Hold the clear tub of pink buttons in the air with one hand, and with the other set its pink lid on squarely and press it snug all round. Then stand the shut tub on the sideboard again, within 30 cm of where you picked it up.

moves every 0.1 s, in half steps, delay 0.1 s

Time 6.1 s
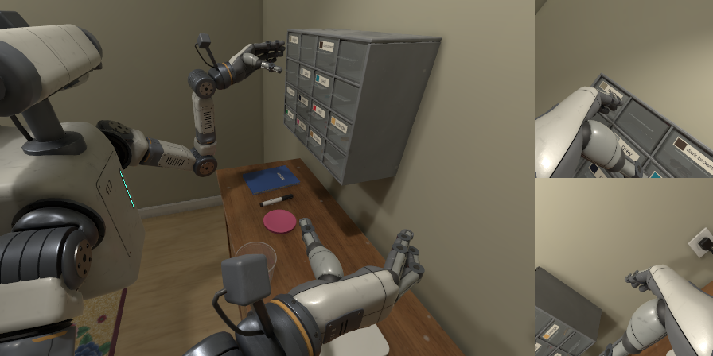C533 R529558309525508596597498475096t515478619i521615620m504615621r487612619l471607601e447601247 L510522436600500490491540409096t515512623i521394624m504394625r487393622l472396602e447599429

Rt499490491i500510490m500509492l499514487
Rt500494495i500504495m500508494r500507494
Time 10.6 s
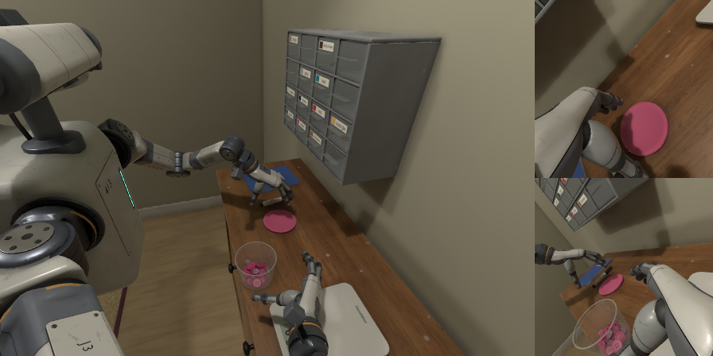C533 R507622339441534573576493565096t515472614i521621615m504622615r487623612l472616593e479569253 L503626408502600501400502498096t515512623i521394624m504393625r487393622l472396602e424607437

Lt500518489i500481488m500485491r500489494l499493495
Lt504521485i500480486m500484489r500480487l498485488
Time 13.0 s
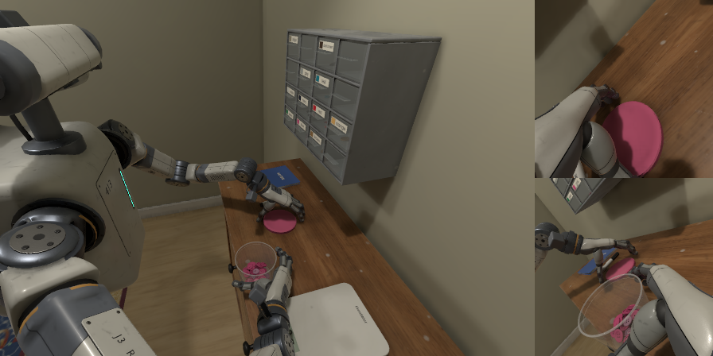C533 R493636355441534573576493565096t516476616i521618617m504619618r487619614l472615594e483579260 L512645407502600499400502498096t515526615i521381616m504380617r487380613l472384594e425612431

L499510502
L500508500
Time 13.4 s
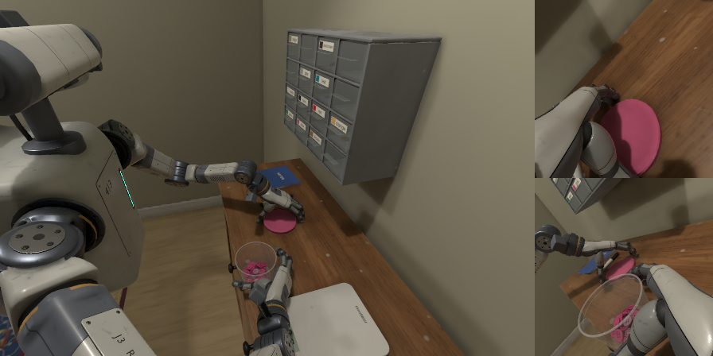C533 R493636355441534573576493565096t516476616i521618617m504619618r487619614l472615594e483578260 L512646407502600499400502498096t515526615i521381616m504380617r487380613l472384594e425612431

L500500500
hold
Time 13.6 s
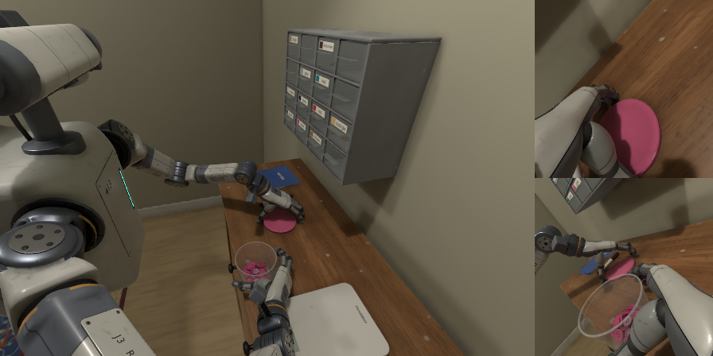C533 R493636355441534573576493565096t516476616i521618617m504619618r487619614l472615594e483578260 L512647407502600499400502498096t515526615i521381616m504380617r487380613l472384594e425612431

hold
hold
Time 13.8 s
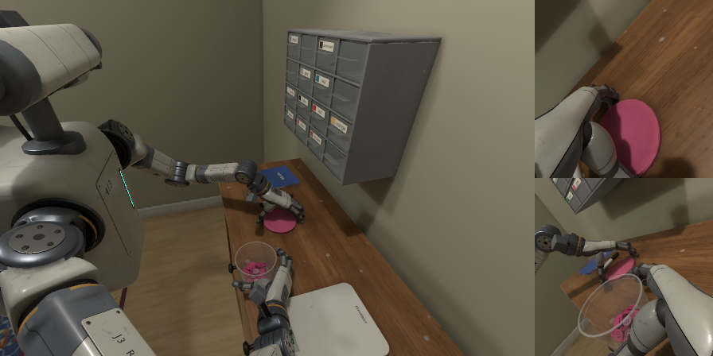C533 R493636355441534573576493565096t516476616i521618617m504619618r487619614l472615594e483579260 L512647407502600499400502498096t515526615i521381616m504380617r487380613l472384594e425612431

L500500500
hold
Rt500502501i500495503m500493504r500494504l500494504 Lt500497502i500507504m500506504r500507504l500506505
R500502500t500512507i500489507m500487507r500488507l500489508 L500498500t500488507i500513508m500512508r500513508l500511508
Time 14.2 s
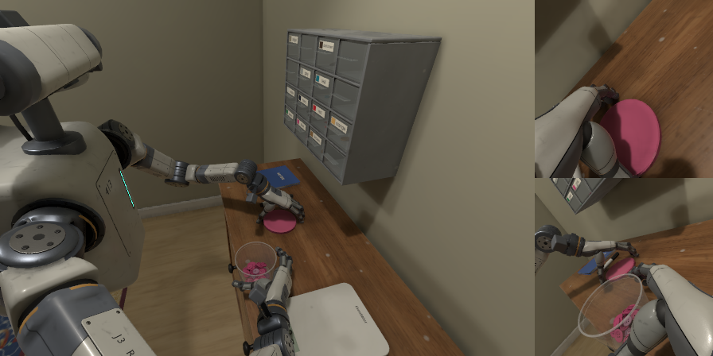C533 R493636355441534573576493565096t516476616i521617617m504618619r487618615l472614595e483579260 L512646407502600499400502498096t515526615i521382617m504381618r487381614l472385595e425612431

Ri500489507r500488507l500489508 Lm500512507l500511508
R502504501i500489506m500488504r500488504l500487507 L500498500i500511506m500514506r500511505l500508505
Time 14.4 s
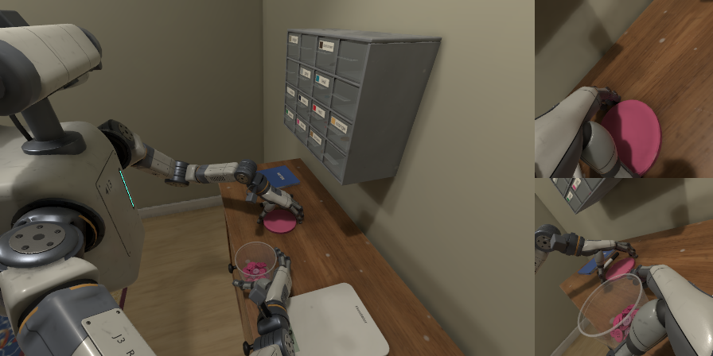C533 R493636355441534573576493565096t515484622i521610622m504608624r487609620l473604603e483579260 L512645407503600499400503498096t515520619i521390622m504386622r487390620l473396602e425612431

Rt500512503i500487503m500489501r500488501l500490505 Lt500491504m500508503r500505502
R502504501t500501500i501500500m500487500r500488500l500492504 L497502500t500495502i500501500m500507502r500504500
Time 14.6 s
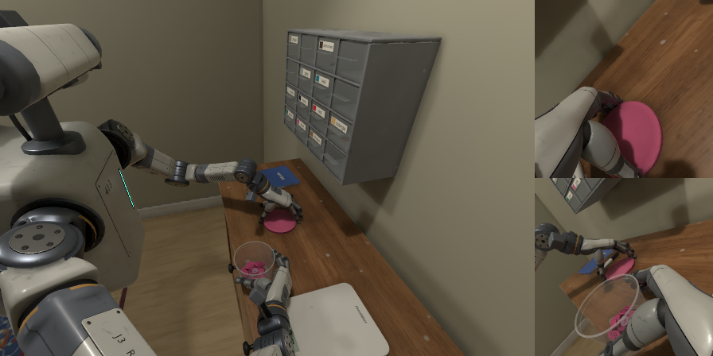C533 R494636355441534573576493565096t516487623i521604625m504602625r488602622l473597606e483579260 L512645407503600499400503498096t515518621i521393624m504390624r488395622l473400604e425612431

Ri500503499m500488500r500488500l500499501 Lm500506501
Rt499497499i500501500m500498500r500493500l500494502 Lt500493502i500503501m500502500r500503500l499498499
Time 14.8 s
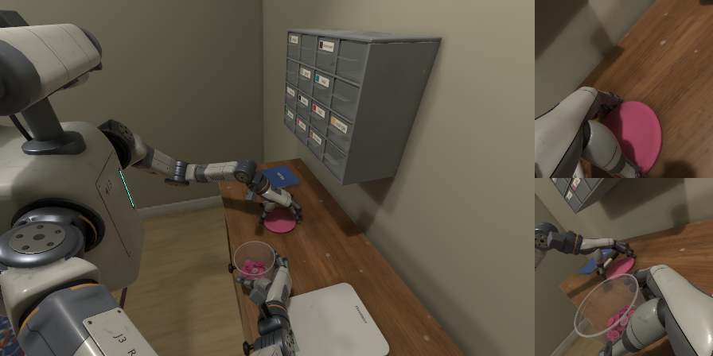C533 R494637355441534573576493565096t516487623i521606624m504596625r488595621l472594607e483579260 L512645407503600499400503498096t515517621i521392623m504392625r488396621l473401605e425612431

Rt499513503i499487503r500499500l500501500 Lt500489503i500507502m500502500
Rt500529505i499480504m500497500 Lt500484504i500509503m500503500
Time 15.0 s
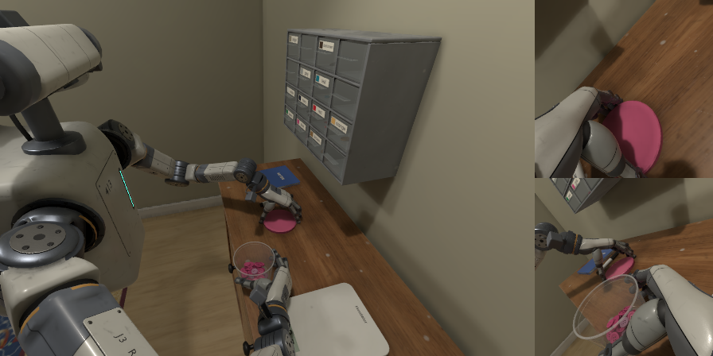C533 R494637355441534573576493565096t516487622i521603625m504596625r488592621l473589609e483579260 L512645407503600499400503498096t515516621i521392623m504392624r487397621l473401605e425612431

Rt500539503i499478503m500493500 Lm500504501
Rt500536503m500491500 Lt500486504i499509503r500503501
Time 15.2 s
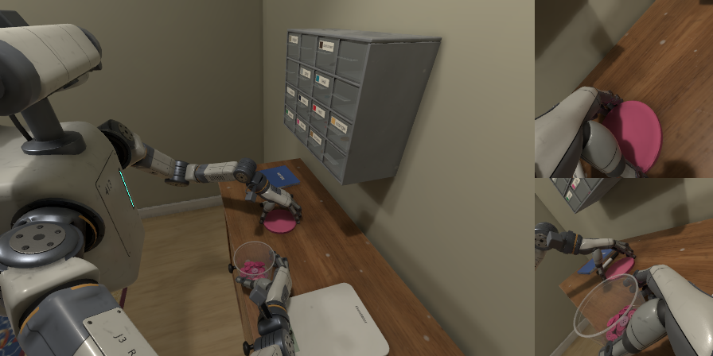C533 R494637355441534573576493565092t516491624i520600625m504596625r487593621l473593608e483579260 L511645407502600499400502498096t515515622i522392623m504392624r487396621l472400605e425612431

Rt500538503i500476501m500486500r500496500l500498501 Lt500487504
Rl500497501
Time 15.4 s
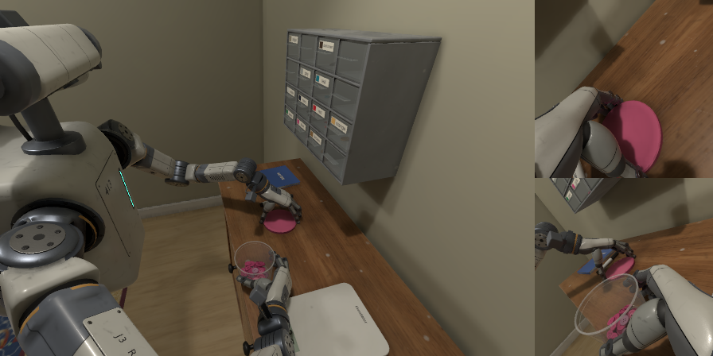C533 R494637355441534573576493565089t516493624i520599626m504596625r488593621l473593608e483579260 L512645407502600499400502498096t515515622i521393623m504392624r487397622l472400605e425612431

Rm500486499
R500498500r500495500 L500500500
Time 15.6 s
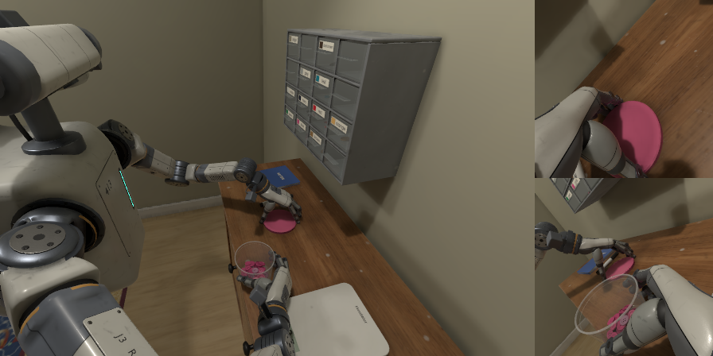C533 R494637355441534573576493565088t516494625i521598625m504595625r487591621l473591609e483579260 L512645407502600499400502498096t515516622i521393624m504392624r487397622l472400605e425612431

R500488503 L499488502
R499474507500502500500 L497470500
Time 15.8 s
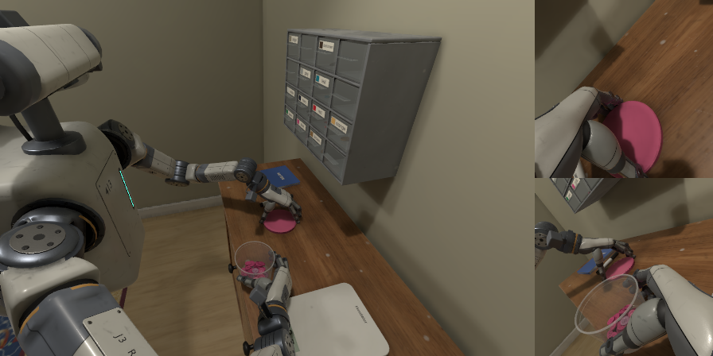C533 R494636355441534573576493565088t516493625i521597625m504594625r487590621l473591609e483578260 L511644407502600499400502498096t515516622i521393624m504392625r487397622l472400605e425612432

R497462516500506500500 L496444499
R496454529502508501500 L494426498500498500500
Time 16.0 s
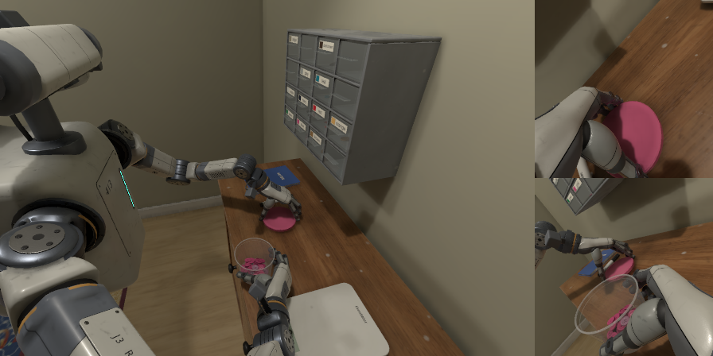C533 R493632357443535574577493563088t516493625i521597625m504594625r487590621l473591609e482577258 L511638407502600499400502498096t515516622i521393624m504392625r487397622l472400605e426610433

R496462547502512501500 L490416496500494500500
R495474561500516500500 L485412495500492500500t499487504r501501500
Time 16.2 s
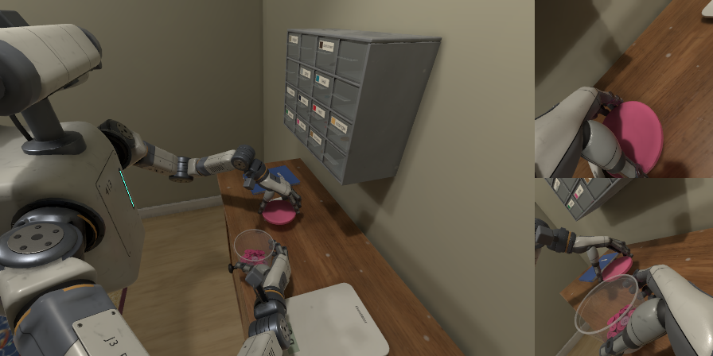C533 R493627362446534577580493560088t516493625i521597625m504594625r487590621l473591609e482577258 L510629407502600499400502495096t515516622i521393624m504392625r487397622l472400605e429608434

R493484560500518500500 L484420494502494501500
R494488553500516500500 L485428493502494501500
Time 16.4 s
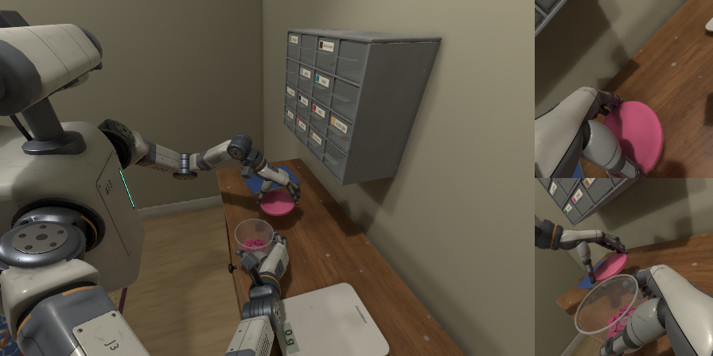C533 R493625369451534580584493554088t516493625i521597625m504594625r487590621l473591609e481583259 L508620406502600500400502493096t515516622i521393624m504392625r488396622l472400605e432606434

R495490549500514500500 L485434493499494502500
R494488547501512498500 L485440495499494502500
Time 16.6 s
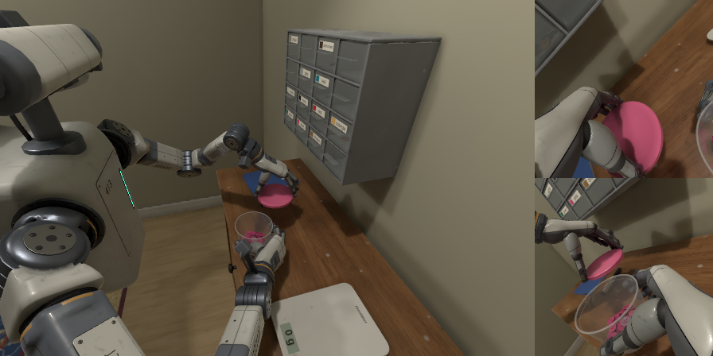C533 R492624375455534582586493550088t516493625i521597625m504594625r487590621l473591609e478591261 L507612406502600500400502490096t514516622i521393624m504392625r488396621l472400605e436603434

R495490543500512500500e444598528 L487442497500494500500e528468508
R497490543500514500500e439598540 L487440494500494500500e524454518
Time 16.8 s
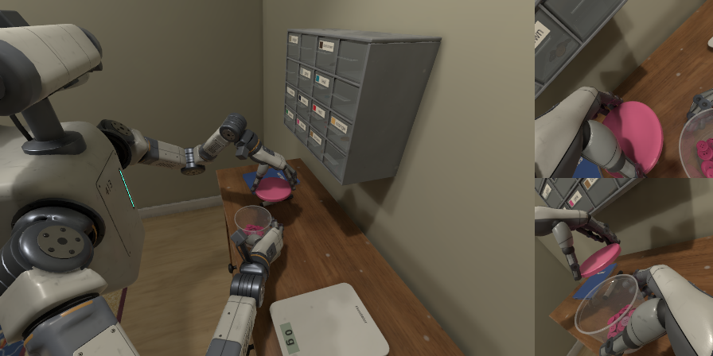C533 R491623380459534584588493546088t516493625i521597625m504594625r487590621l473591609e472602263 L505606405502600500401502488096t514516622i521393624m504392625r488396621l472400605e439600435

R497486553500518500500 L472434489500488500500e525438527
R497480561502520501500 L456434486502480501500e523428528
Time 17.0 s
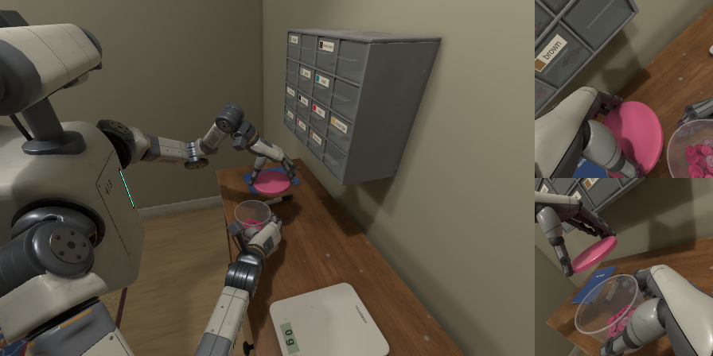C533 R491621386464534587591493541088t516493625i521597625m504594625r487590621l473591609e465612270 L503599404502600500401502484096t514516622i521393624m504392625r488396621l472400605e441593438

R499480557502518501500t500535502i500479501 L451454484502478501500e516440522
R498482548500516500500e454548574 L452478482500478500500t501488504i499509503r500502501e502446523
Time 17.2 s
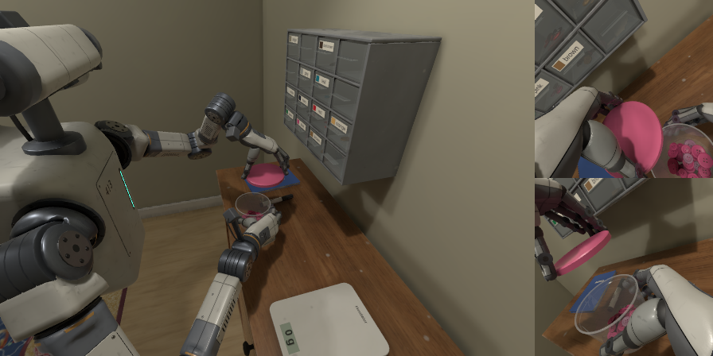C533 R491619392470534589594493535088t516493625i521597625m504594625r487590621l473591609e460620278 L497593402502600501403502475096t514516622i521393624m504392625r488396621l472400605e443586441

R496486539500512500500e458538564 L459494486500482500500e493450523
R496490526500508500500e468524546 L471502491499488502500e491462519
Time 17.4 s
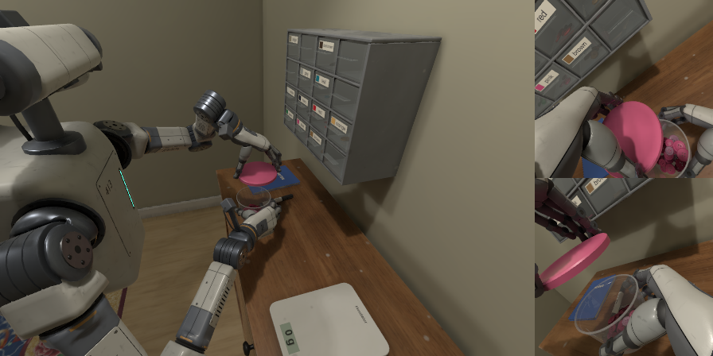C533 R491617397474534590595493530088t516493625i521597625m504594625r487590621l473591609e455624286 L492592401502600501405502468096t515516622i521393624m504393625r487397622l472400605e443581443

R500494513e483512525 L485504495499494502500e495480509
Re495504509
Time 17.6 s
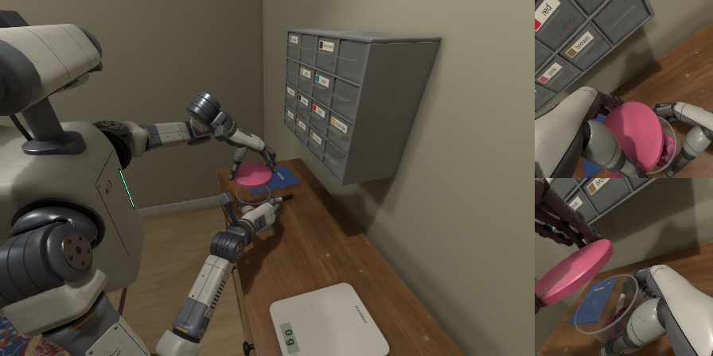C533 R491617398476534591596494528088t516493625i521597625m504594625r487590621l473591609e453625289 L490592400502600501406502466096t515516622i521394624m504393625r487397622l472400605e442578445

R499500502
L500500500
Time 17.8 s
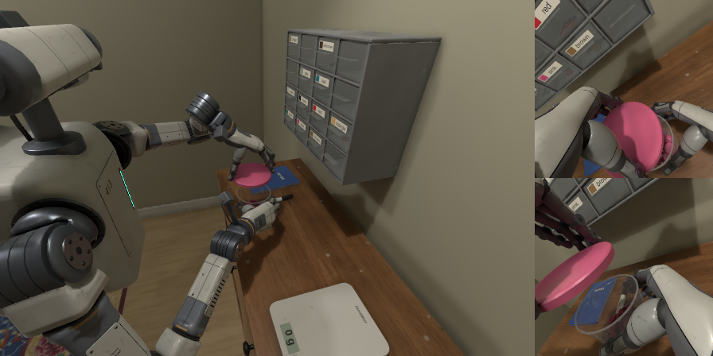C533 R491617398476534591596493528088t516493625i521597625m504594625r487590621l473591609e453626289 L490592400501600501406502466096t515516622i521394624m504393625r487397622l472400605e442578445

L500502500499500502500
L502516501494500500500t499487504r501500500e482500511
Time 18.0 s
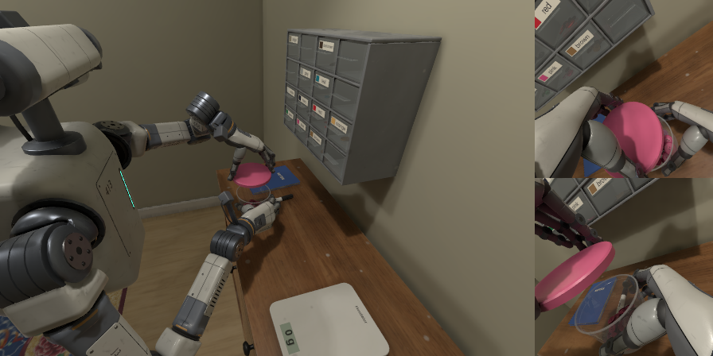C533 R491617398476534591596493528088t516493625i521597625m504594625r487590621l473591609e453626289 L490593400501600501406501466096t515516622i521394624m504393625r487397622l472400605e442579445

Rt499534502m500488500r500495500 L504532501490500499500e465500522
L505544504486500498500e454502523
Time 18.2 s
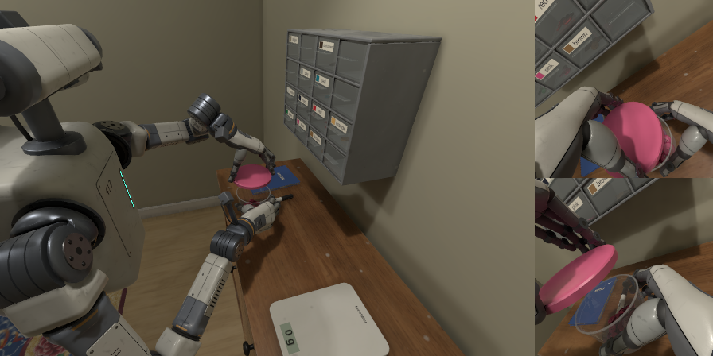C533 R491616398476534591596493528088t516493625i521597625m504594625r487590621l473591609e453626289 L491596400501600497406500466096t515516621i521394624m504393625r488396622l472400605e438578447

L505546504484500500500e454502523
L503538503489500501500e466506515
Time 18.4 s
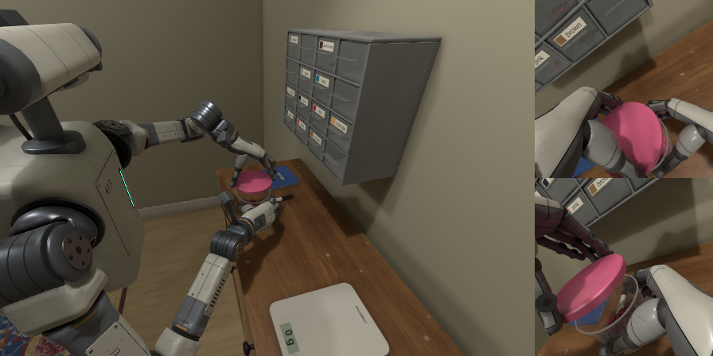C533 R491617398475534591596493528088t516493625i520597625m504594625r487590621l473591609e453626289 L491601400501600491406498466096t515516621i521394624m504393625r488396622l472400605e433579449

L502526501494500500500
L502512501
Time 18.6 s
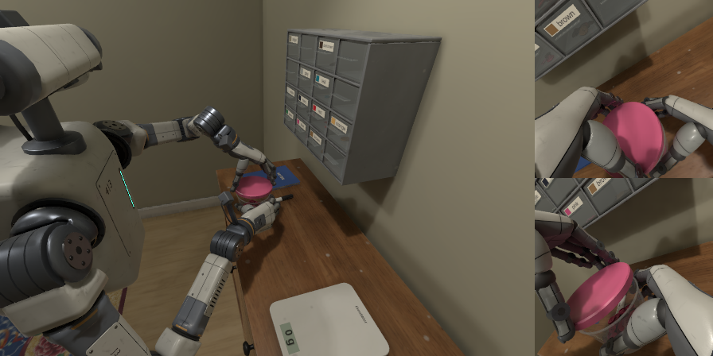C533 R491616398476534591596493528088t516493625i520597625m504594625r487590621l473591609e453625289 L491604400501599488406497466096t515516621i521394624m504393625r488396622l472400605e431580450

hold
hold
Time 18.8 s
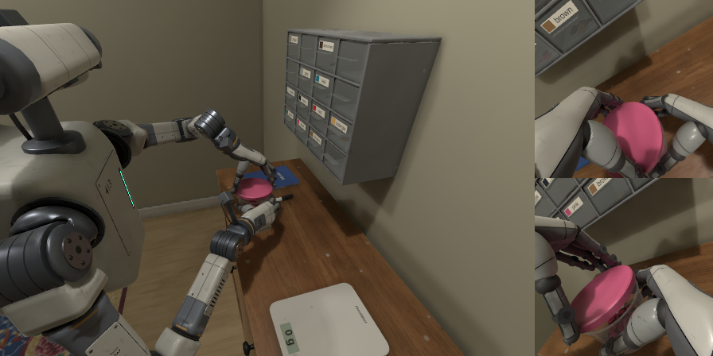C533 R491617398475534591596493528088t516493625i520597625m504594625r487590621l473591609e453625289 L491605400501599488406497466096t515516621i521394624m504393625r488396622l472400605e430580450

L499504502500500497500
L496508502
L497506497
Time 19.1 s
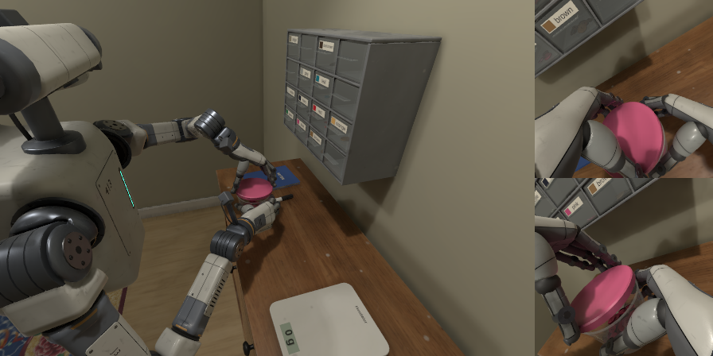C533 R491617398475534591596493528088t516493625i520597625m504594625r487590621l473591609e453625289 L491605401502599488406498466096t515516621i521394624m504393625r488396622l472400605e429580451

L500502494
L501502493
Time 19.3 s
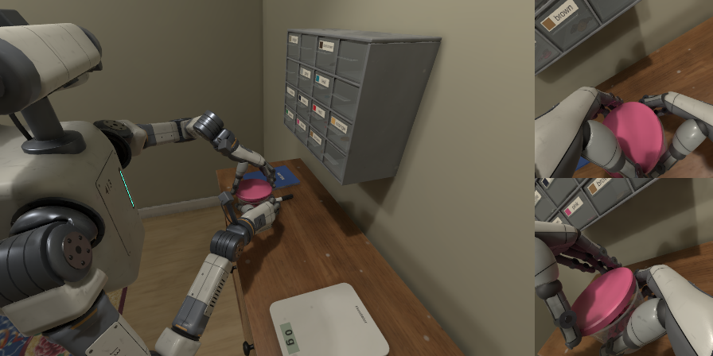C533 R491617398475534591596493528088t516493625i520597625m504594625r487590621l473591609e453625289 L491606400503599488406498466096t515516621i521394624m504393625r488396622l472400605e430580450

L500502494
L501502496506500500500
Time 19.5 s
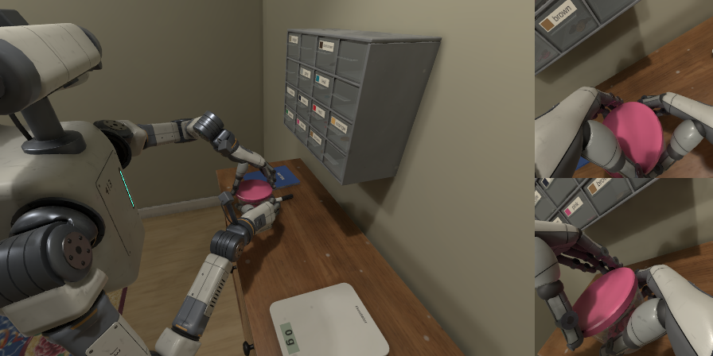C533 R491617398476534591596493528088t515493625i520597625m504594625r487590621l473591609e453625289 L491606400502599488406498466096t514516621i521394624m504393625r488396622l472400605e430581450

L500504497508498499500t501488504i500509503r499501500
L501506498507496501500
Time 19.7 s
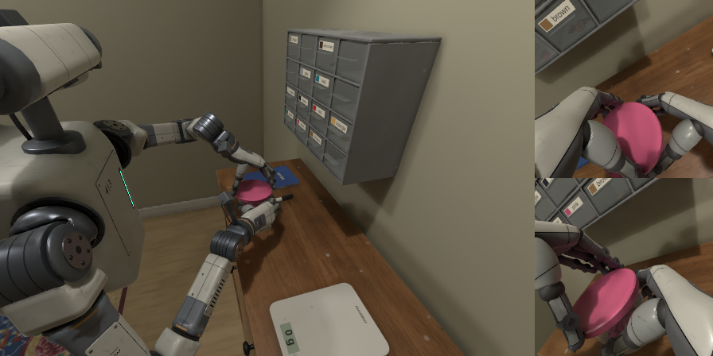C533 R491617398476534591596493528088t515493625i520597625m504594625r487590621l473591609e453625289 L491606399503600491406499465096t514516621i521394624m504393625r488396622l472400605e432581449

L501506498507492501500
L500504500504484501500
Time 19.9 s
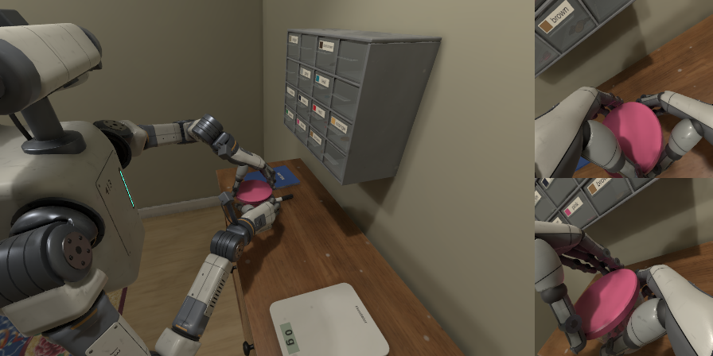C533 R491617398475534591596494528088t515493625i520597625m504594625r487590621l473591609e453625289 L491607399502600494407500464096t514516621i521394624m504393625r487397622l472400605e434581448

Rt500533502i501480501 L500502500500476500500e523492491
L502502501500472500500t503487504m501502500e526484491
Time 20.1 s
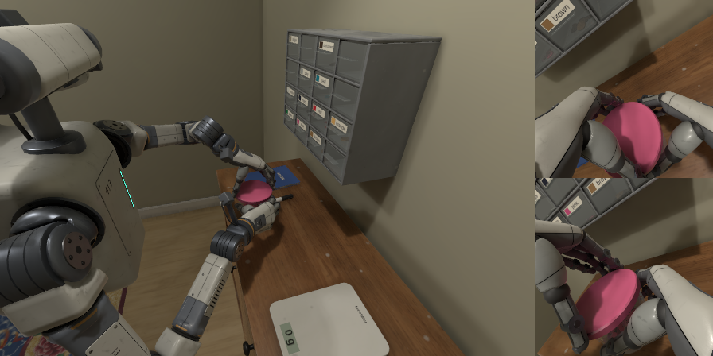C533 R491617398475534591596494528088t515493624i520597625m504594625r487590621l473591609e453625289 L491607399503600495410500457096t513517621i522394624m504393625r487397622l472400605e436581447

L502502501500472500500e526480491
L503502500501472498500e528480489
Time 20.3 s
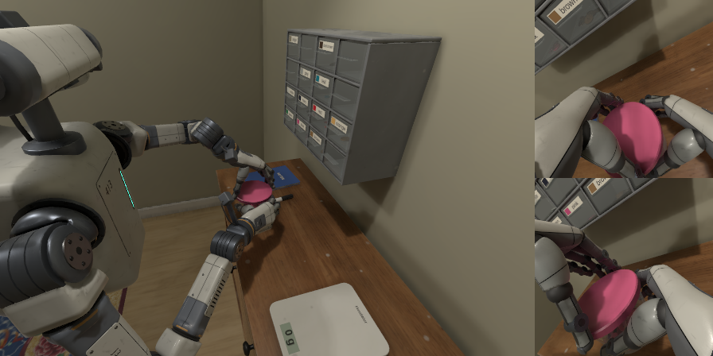C533 R491617398475534591596494528088t515493624i521597625m504594625r487590621l473591609e453626289 L491607400503600495415501447096t514517621i522394624m504393625r487397622l472400605e439579446

L502502501501474498500e523480491
Rt502533503r501495501 L500500500500484500500
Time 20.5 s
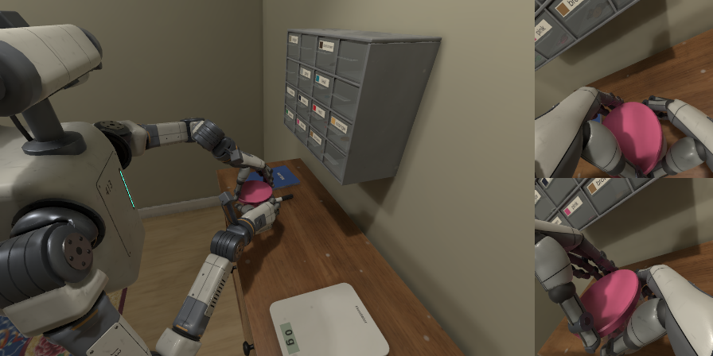C533 R491617398475534591596494528088t515493624i521597625m504594625r487590621l473591609e453626289 L492607400505600497421502439096t514517621i522394624m504393625r487397622l472400605e442576445

Lt505487504i498509502r501501500
hold
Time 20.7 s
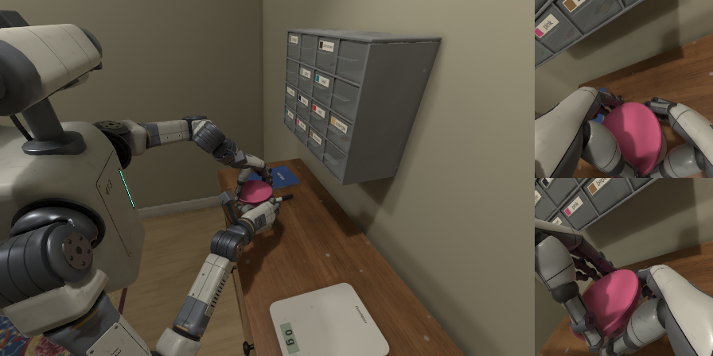C533 R491617398475534591596494529088t515493624i521596625m504594625r487590622l473591609e454625289 L491607400505600497423501436096t512517621i522394624m505393625r487397622l472400605e442576445

Rr500497500 Lt507487504i497508502m499502500
Lt505490503i498506502r500501500
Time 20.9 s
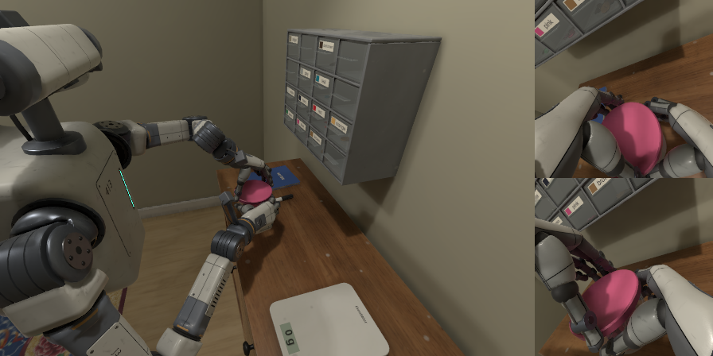C533 R491617398475534591595494529088t515493624i521596625m504594626r488590622l473591609e454625289 L491607400505600497423501436096t513517621i522395624m505393625r488397622l472400605e442576445

Lt501497501i500502501m500501500l500499500
Lt499501499i501499499m500499499r500499500
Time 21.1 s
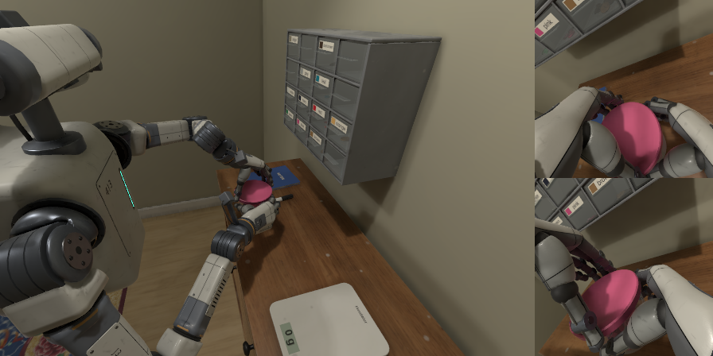C533 R491617398475534591595494529088t515493624i521597625m504594626r487590622l473591609e454625289 L491607400505600497423501436096t513516621i522394624m504393624r487397622l472400605e442576445

Lt499504498i501495498m500497499r500497500l500498499
Lt500506497i500495497m500495497r500494499l500496498
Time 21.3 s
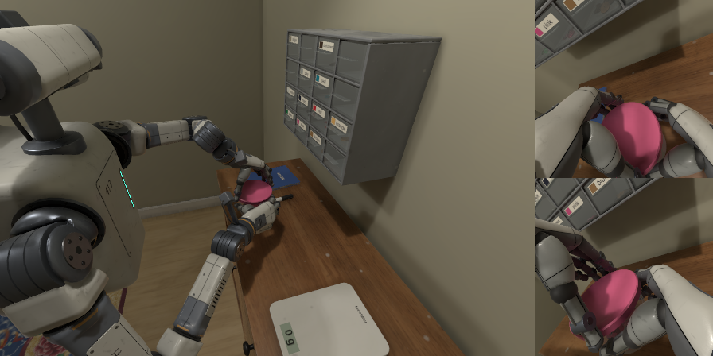C533 R491617398475534591595494529088t516493624i521597625m504594626r487590622l473591609e454625289 L492607400505600497423501436096t512518620i523394624m505392624r487396621l472399604e442576445

Lt500507495i499489494m500492496r500489495l501491494
Lt501503497i499490493l500488492
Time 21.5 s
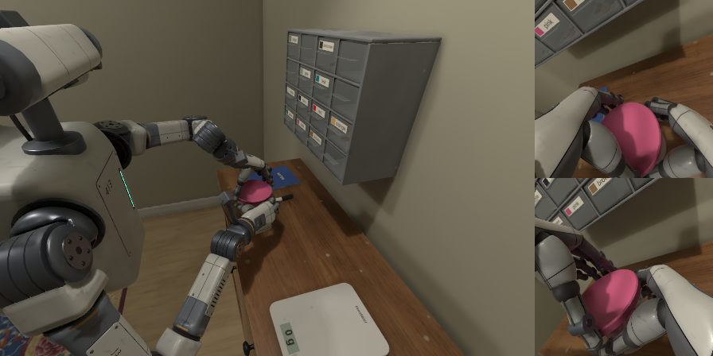C533 R491616398475534591596493529088t516493624i521597625m504594626r487590622l473591609e453626289 L492608400505600497424501435096t512521619i523391623m505389622r487392621l472397603e442576445

Lt501500499i499491494r500493495
Lt502499501r500497498
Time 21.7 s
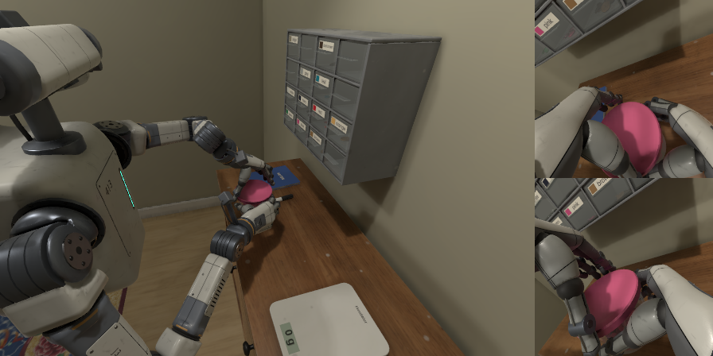C533 R491617398475534591596493528088t516493624i521597625m504594626r487590622l473591609e453626289 L491608400505600497424501435096t512524616i522384620m505384620r487385617l473391599e442576445

Lt505500501i499501500
Lt502500500
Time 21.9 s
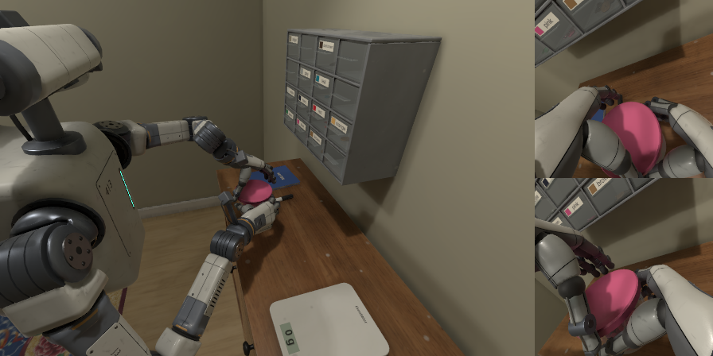C533 R491617398475534591596493528088t516493624i521597625m504594626r487590622l473591609e453626289 L491608400504600497424501435096t513523617i521382617m505384620r487384616l472388596e442576445

Lt498499500i500502501
L500498500500502500500t499499500
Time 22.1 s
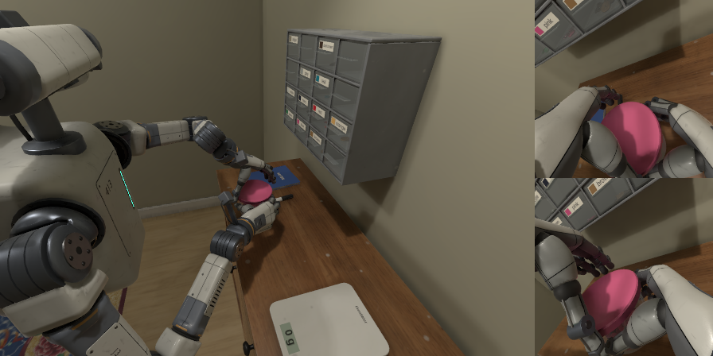C533 R491617398476534591596493528088t516493624i521597625m504594626r487590622l473591609e453626289 L491608400504600497424501435096t516523618i521384618m505384620r487383616l472387596e442576445

L500490500500506500500
L500480500502510501500e496480507
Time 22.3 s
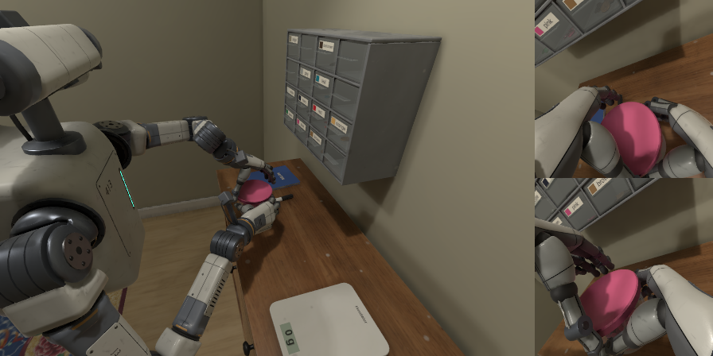C533 R491617398475534591596493528088t516493624i521597625m504594626r487590622l473591609e453626289 L491607400504600496423501436096t514522618i521384618m505384620r487383616l472387596e442576445

L500478500502520501500e486468517
L497482500502532501500e473472519
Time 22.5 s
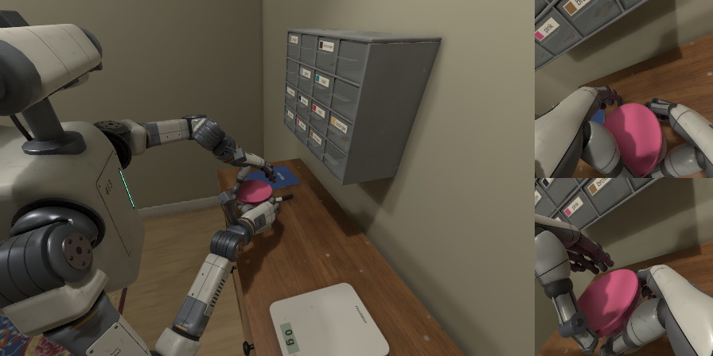C533 R491616398475534591596493528088t516493624i521597625m504594626r487590622l473591609e453626289 L492605400504600497420501440096t515522618i521384618m505384620r487383616l472387596e441572447

L492490501502536501500
L490496499503534500500
